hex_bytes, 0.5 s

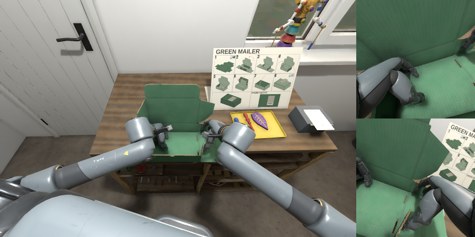R 117 571 347, -30 95 1, 12 2 99, 58, tips 16 -5 123, 28 95 125, 6 44 75, -13 40 67. L -57 602 343, 33 93 -17, 15 -23 -96, 29, tips 17 -14 124, 26 -76 125, 6 -44 75, -13 -40 67. Base. Head 15 52. Camera 1405, 0 79 62, 100 0 0

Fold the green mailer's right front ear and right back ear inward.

4CA92472489C7EC63F6AA80880E8088008008008008008008008008008008008008008008008DB80080080080D7E27F2800800800800800800800800800800800
